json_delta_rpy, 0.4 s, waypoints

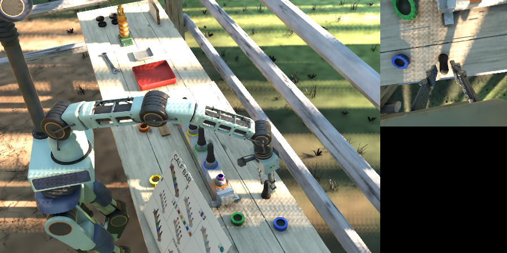R 726 -209 68, 16 4 -99, -27 96 0, 42. Base. Camera 309 -1188 1268, 11 75 -65, 98 -19 -5

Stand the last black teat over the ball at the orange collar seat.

{"arm": {"position": {"x": 0.5, "y": -0.1, "z": -0.2}, "rotation": {"roll": 0.0, "pitch": -0.1, "yaw": 0.0}, "grip": 0.17}, "base": {"forward": 0.0, "left": -0.3, "turn_left": 0.0}}
